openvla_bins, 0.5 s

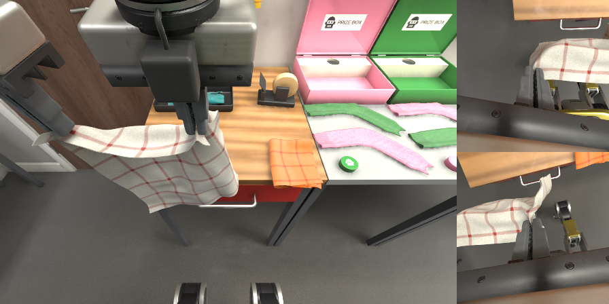R -38 -35 236, 0 50 86, 100 0 1, 3. L -201 -34 236, 0 51 86, 97 22 -13, 3. Base. Head 0 52. Camera 1249, 0 -62 -79

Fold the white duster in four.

127 143 148 124 130 128 0 126 142 148 124 128 128 9 128 128 128 128 128
